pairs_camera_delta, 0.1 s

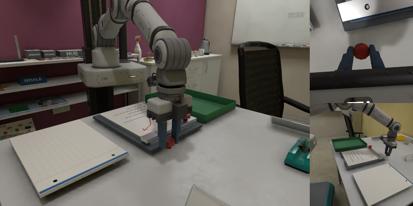R 37 100 533, -1 95 33, 80 -19 57, 32. Base. Camera 318, 1 -95 -32

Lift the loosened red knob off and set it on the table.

position x=+0 y=+17 z=+6 rotation rx=-0.1 ry=+10.4 rz=+3.5 grip=-10 | base forward=+0 left=+0 turn_left=+0.0
